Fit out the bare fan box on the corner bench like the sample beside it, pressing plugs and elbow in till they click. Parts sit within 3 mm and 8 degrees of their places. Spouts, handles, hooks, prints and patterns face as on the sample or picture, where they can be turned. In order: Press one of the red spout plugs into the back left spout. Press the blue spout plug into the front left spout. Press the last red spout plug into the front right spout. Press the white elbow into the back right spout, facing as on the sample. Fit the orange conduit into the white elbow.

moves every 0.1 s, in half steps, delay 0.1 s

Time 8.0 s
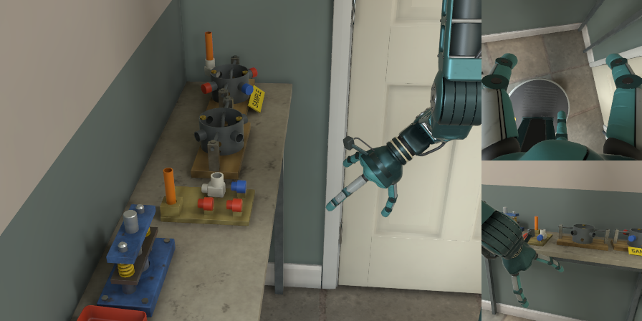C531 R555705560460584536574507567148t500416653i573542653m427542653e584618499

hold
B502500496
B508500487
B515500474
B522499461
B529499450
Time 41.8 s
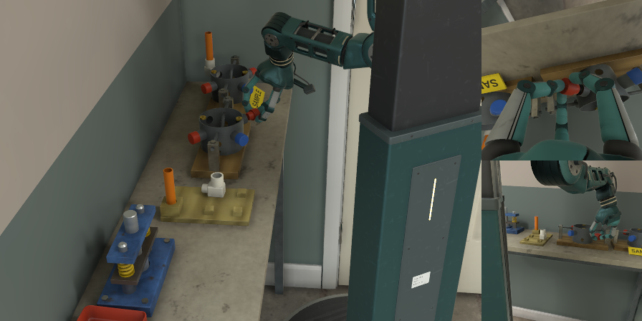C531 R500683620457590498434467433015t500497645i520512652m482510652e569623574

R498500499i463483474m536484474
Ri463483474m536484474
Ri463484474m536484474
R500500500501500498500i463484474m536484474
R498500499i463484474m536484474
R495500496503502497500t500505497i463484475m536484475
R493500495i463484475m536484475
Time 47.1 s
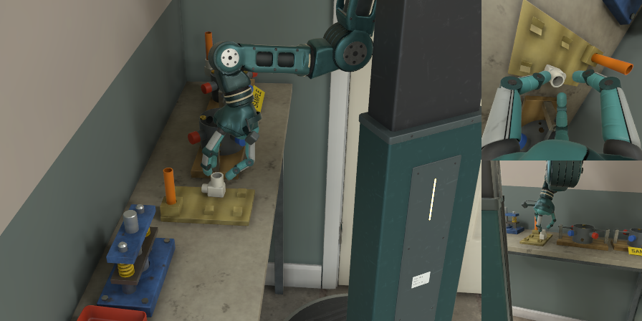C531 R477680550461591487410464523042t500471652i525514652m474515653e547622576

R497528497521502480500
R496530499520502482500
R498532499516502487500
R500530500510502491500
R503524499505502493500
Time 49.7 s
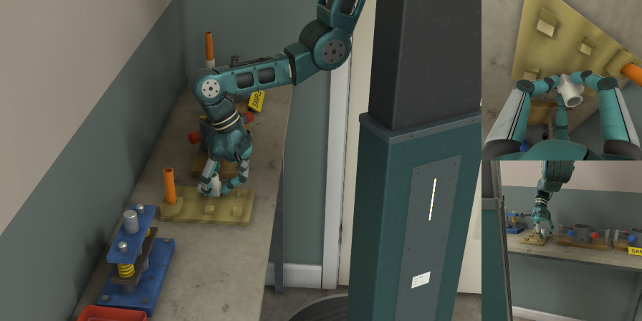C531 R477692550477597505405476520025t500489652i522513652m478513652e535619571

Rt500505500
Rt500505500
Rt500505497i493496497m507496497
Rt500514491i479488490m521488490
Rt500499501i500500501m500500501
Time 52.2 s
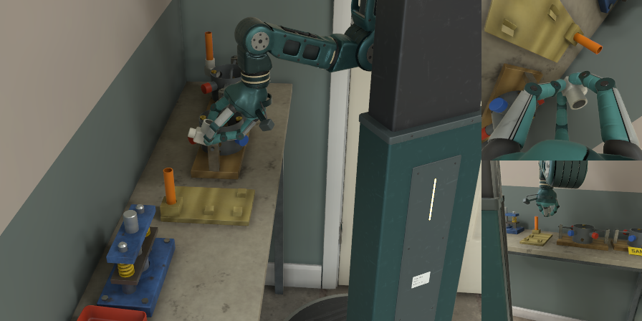C531 R474664559432573495427432493013t500500650i519511651m481511651e565624580

R486500568535462527500i469484479m531484478
R485500571540462512500i469484478m531484478
R483500569545464494500i469484478m531484478
R479498565545466479500i469484479m531484479
R478498560542466471500t500518488i469484479m531484478
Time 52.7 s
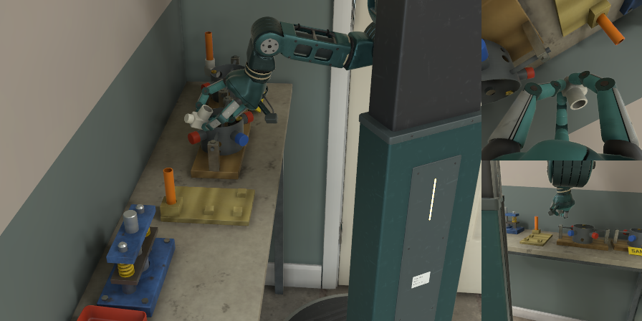C531 R470663577427567492447435445013t500500650i519511651m481511651e566624580

R481500559539466468500i469484479m531484478
R483498560537464467500i469484479m531484478
R483498560534460468500i469484479m531484478
R482498562531456471500i469484479m531484478
R480498565526452474500i469484479m532484478
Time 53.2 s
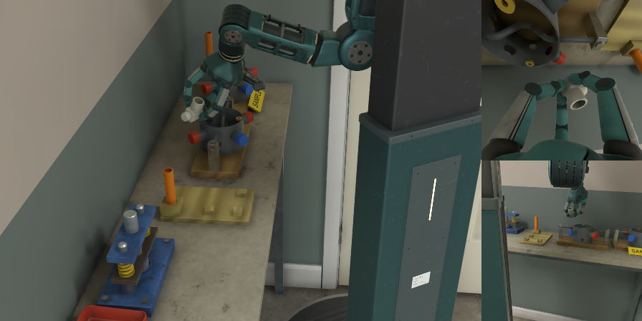C531 R466664594452587496460474412013t500499650i519511651m481511651e550623580

R479498569522448477500i468484479m532484478
R480500572518444481500i468484479m532484478
R482500572511444483500t500517488i468484479m532484478
R483498571505442483500i468485479m532484478
R482498568502444479500i468485478m532484478
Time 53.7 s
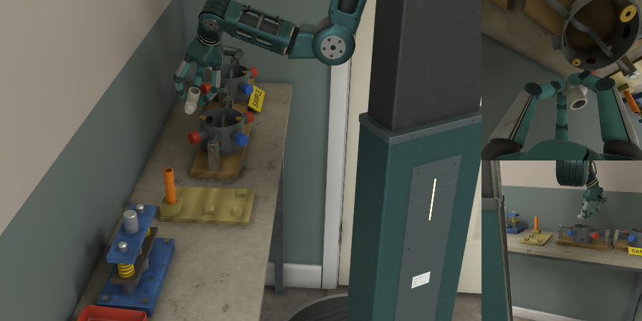C531 R461664613473596491506493400013t500499650i519511651m481511651e539620586

R480500565497446475500i468485478m532484478
R480508561492446471500i468485478m532485477
R485518554490450470500i468485478m532485477
R488534540489460474500i468485478m532485477
R494548526489468478500i468485478m532485477
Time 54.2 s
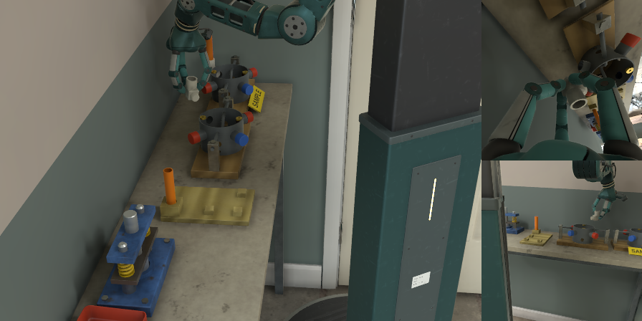C531 R457667629505598479549479415013t500499650i519511651m481511651e521610599

R500556511493480484500i468485479m532485478
R504558500497488492500i468485479m532485478
R504548495497494497500i468485478m532485478
R501534496499496497500t500517489i468485478m532485478
R504520495i468485478m532485478
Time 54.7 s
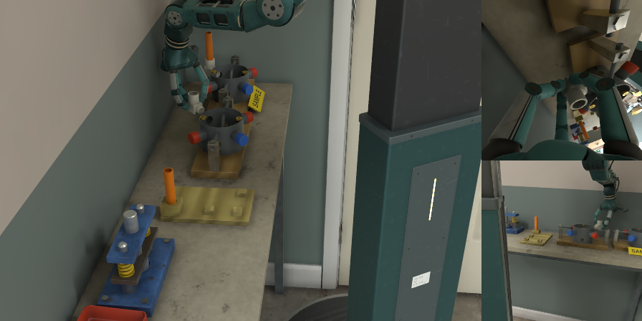C531 R457680631519595475558469425013t500499650i519511651m481511651e513604603

R506510491i468485478m532485478
Ri468485478m532485478
Ri468485478m532485478
R502500501i468485478m532485478
Ri468485478m532485478
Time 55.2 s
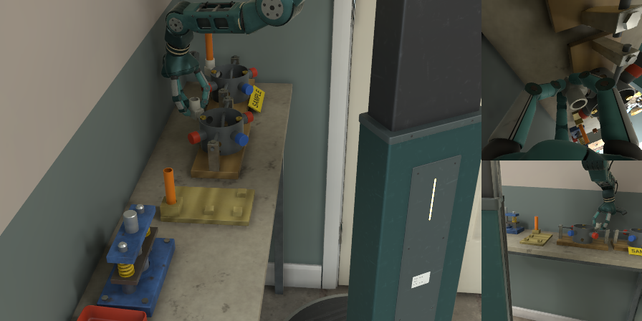C531 R458682630519595475558469425013t500499650i519511651m481511651e514605602

Ri467485478m533485477
Rt500516489i467485478m533485477
Ri467485478m533485477
R503498499502500501500i467485478m533485477
R503498497i467485478m533485477
R505500493i467485477m533485477
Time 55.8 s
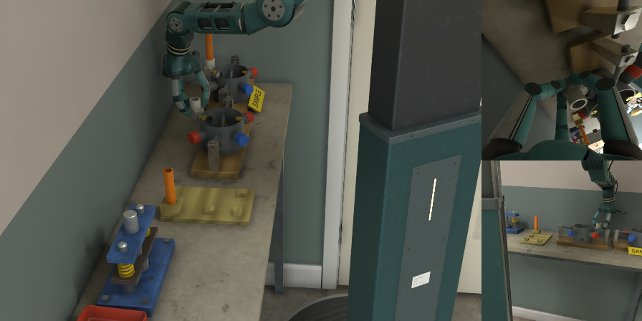C531 R458682629519595476559469425013t500499650i519511651m482511651e515606602

R506498491i467485477m533485477
R508500490i467485477m533485477
R509500488i467485478m533485477
R511500487i467485478m533485477
R513500484t500516490i467485478m533485477
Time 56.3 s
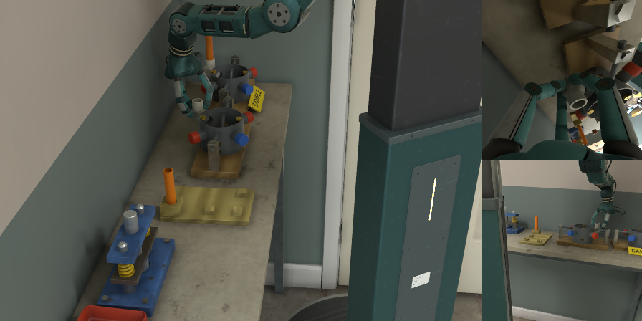C531 R460682627519595476559470425013t500499650i519511651m482511651e518609600

R514500482i467485477m533485477
R518502477498500499500i467485478m533485477
R522502472i467485477m533485477
R518502477t500522484i470483480m529483480
R511504489
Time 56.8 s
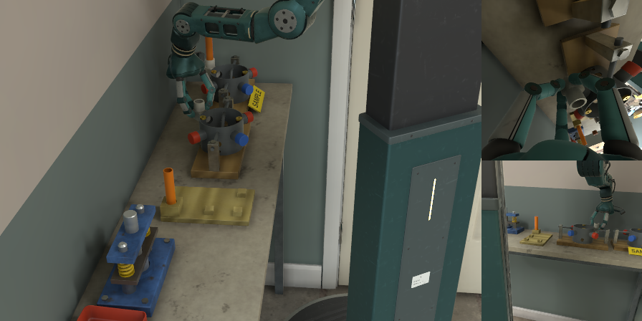C531 R461682626517596477559471424013t500498651i519511651m482511651e522611598

R503502497
R499500504
R496500505
R496500505
hold
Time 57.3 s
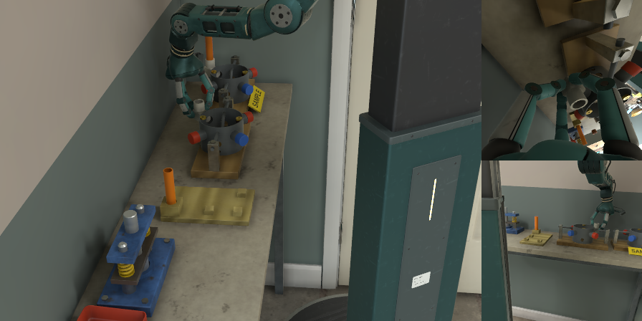C531 R460682626519595476559469425012t500500650i519511651m481511651e518609600

hold
R500498500t500510493i483491491m516491491
R501498498t500499500i499500500m501500500
Ri501500500m499500500
R501494498t500499500i501501500m499501500
R501462496501500503500t500499500i501501500m499501500
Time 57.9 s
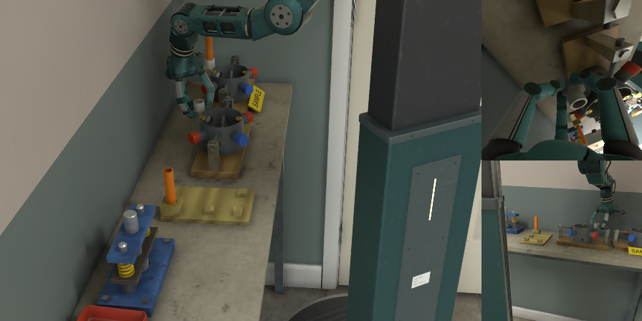C531 R460682626518595476559470425017t500498650i521512652m479512651e519609599

R501428492501500507500t500498499i501501499m499501499
R499418476504498512500t500485500i508504500m493504500
R499428454506498517500t500479501i512507500m489506501
R498448428508498523500t500478502i510506501m491505501
R496472408510496528500i504503501m496502501
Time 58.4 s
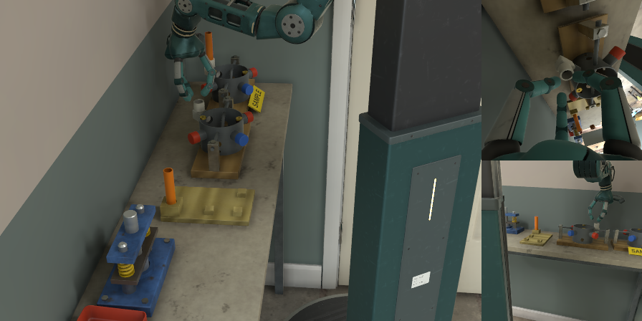C531 R460665619507598480562480424040t500481651i530517652m472516652e529616592

R493490394510496530500t500493501i499500500m500500501
R492498389508496529500i497498500m502499500
R492500389505494526500i496498500m504498500
R492502391504494523500i496498500m504498500
R492502391503494520500i496498500
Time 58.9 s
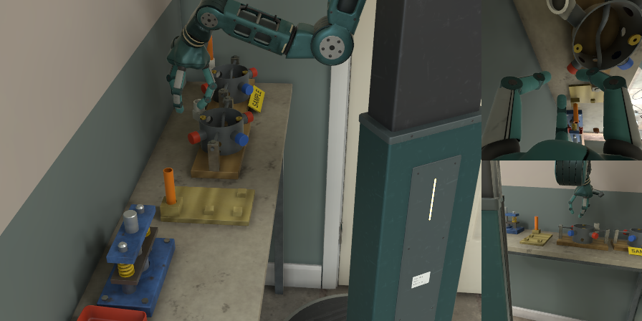C531 R457662591482598488568503427047t500471652i529517652m472516652e544622580

R490502390502494518500i496498500m502499500
R490502390500494515500
R490500390499494514500
R492500391497494512500
R493502394498494510500
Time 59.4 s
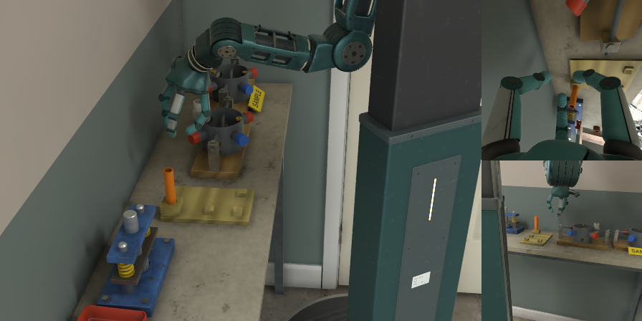C531 R454662561468594488570515430042t500471652i525515652m474515652e547622574

R493502405498494510500
R493506420497494507500
R494516435498494506500
R496522451498494506500
R498516473
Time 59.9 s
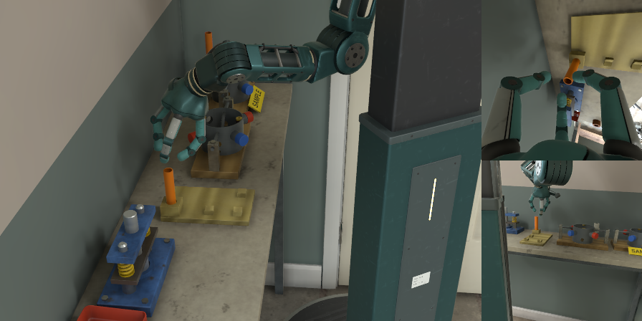C531 R452665538462591485573520434042t500471652i525515652m474515652e544621568

hold
hold
hold
hold
R500516500
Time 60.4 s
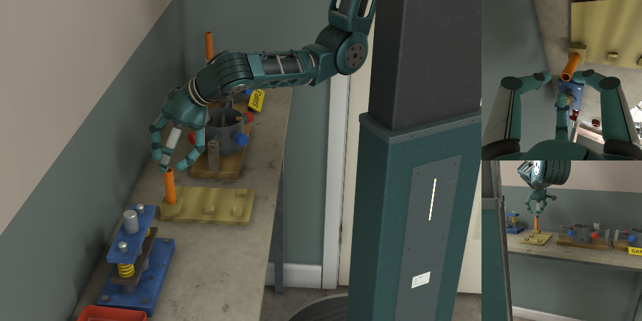C531 R452666536461591484573520435042t500471652i525515652m474515652e544621568

R500530500500502500500t500502500i498499500m502499500
R499534502i497498499m504498499
R499530502t500511496i486492494m515492494
R502524501t500502500i498499500m502499500
R502516501t500507498i492495497m509495497
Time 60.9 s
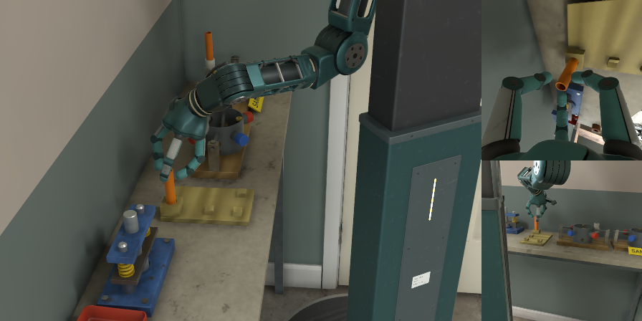C531 R452673536461591485572520434026t500477651i518510649m482510650e544621568

R500510500t500496502i505503503m495503503
hold
R500500500t500496502i505503503
Rt500501501i500500501m501500501
Rt500504500i497498500m504498500
